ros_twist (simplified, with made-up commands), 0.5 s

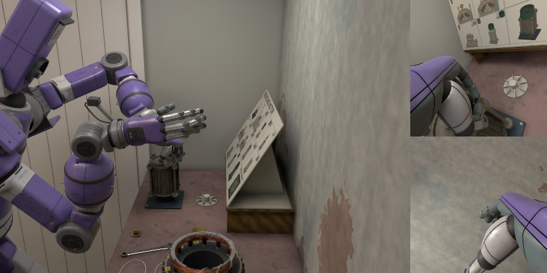R 545 -237 488, 83 53 17, 52 -85 10, 96, tips 15 -12 123, 21 106 124, 4 106 125, -13 107 122. L 515 183 162, 4 5 -100, -73 -68 -6, 2, tips 18 -34 106, 18 -56 108, 7 -44 63, -10 -43 55. Base. Camera 525 -1099 747, 7 93 -35, 100 -8 0

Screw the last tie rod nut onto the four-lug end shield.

right_twist: {linear: {x: 0.000, y: 0.000, z: 0.000}, angular: {x: 0.00, y: 0.00, z: 0.00}}
right_gripper: {position: 0.096}
right_thumb: {thumb_x: 0.000, thumb_y: 0.000, thumb_z: 0.000}
right_index: {index_x: 0.000, index_y: 0.000, index_z: 0.000}
right_middle: {middle_x: 0.000, middle_y: 0.000, middle_z: 0.000}
right_ring: {ring_x: 0.000, ring_y: 0.000, ring_z: 0.000}
left_twist: {linear: {x: 0.007, y: -0.004, z: 0.000}, angular: {x: 0.01, y: 0.01, z: -1.94}}
left_gripper: {position: 0.000}
left_thumb: {thumb_x: 0.000, thumb_y: 0.000, thumb_z: 0.000}
left_index: {index_x: 0.000, index_y: 0.000, index_z: 0.000}
left_middle: {middle_x: 0.000, middle_y: 0.000, middle_z: 0.000}
left_ring: {ring_x: 0.000, ring_y: 0.000, ring_z: 0.000}
cmd_vel: {linear: {x: 0.000, y: 0.000}, angular: {z: 0.000}}
